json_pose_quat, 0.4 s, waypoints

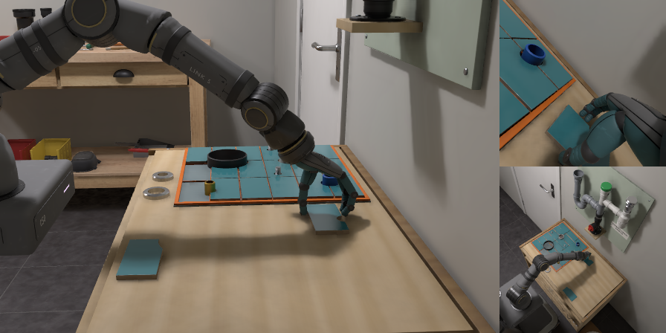R 664 -31 29, 1 0 -100, 100 0 1, 59, tips 13 3 105, 18 74 105, 4 74 105. Base. Camera 482 -928 406, 5 95 -31, 100 -6 0
{"arm": {"position": [0.664, -0.031, 0.029], "rotation": [0.003, 0.707, 0.707, 0.003], "gripper": 0.059, "thumb": [0.013, 0.003, 0.105], "index": [0.018, 0.074, 0.105], "middle": [0.004, 0.074, 0.105]}, "base": [0.000, 0.000, 0.000]}

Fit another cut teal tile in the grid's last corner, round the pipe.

{"arm": {"position": [0.664, -0.031, 0.026], "gripper": 0.039, "thumb": [0.012, 0.004, 0.105], "index": [0.018, 0.067, 0.105], "middle": [0.004, 0.069, 0.105]}}
